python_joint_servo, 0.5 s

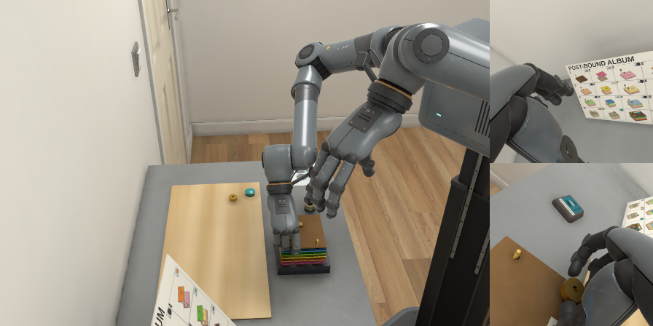R joints 9 69 -41 119 65 -39 -15, 456 -218 936, -1 0 -100, 57 82 0, 17, tips 17 23 108, 26 69 109, 6 44 74, -13 40 66. L joints 98 57 -64 86 -102 85 -129, 604 59 1367, 0 0 -100, -100 0 0, 96, tips 17 13 122, 29 -106 123, 6 -107 125, -18 -107 121. Torso joints 817. Base. Camera 1103 476 1858, -49 -66 -58, -79 61 -3
right.servo_j([0.164, 1.210, -0.722, 2.080, 1.142, -0.678, -0.259])
right.gripper.move(0.017)
right.move_thumb(0.017, 0.023, 0.108)
right.move_index(0.026, 0.069, 0.109)
right.move_middle(0.006, 0.044, 0.074)
right.move_ring(-0.013, 0.040, 0.066)
left.servo_j([1.718, 0.995, -1.123, 1.502, -1.788, 1.479, -2.256])
left.gripper.move(0.096)
left.move_thumb(0.017, 0.013, 0.122)
left.move_index(0.029, -0.106, 0.123)
left.move_middle(0.006, -0.107, 0.125)
left.move_ring(-0.018, -0.107, 0.121)
torso.move(0.817)
base.move(0.000, 0.000, 0.000)

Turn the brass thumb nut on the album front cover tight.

right.servo_j([0.507, 1.049, -0.804, 1.745, 1.759, -1.258, -1.421])
right.gripper.move(0.016)
right.move_thumb(0.018, 0.024, 0.107)
right.move_ring(-0.013, 0.040, 0.067)
left.servo_j([1.716, 0.996, -1.123, 1.503, -1.788, 1.477, -2.256])
torso.move(0.818)
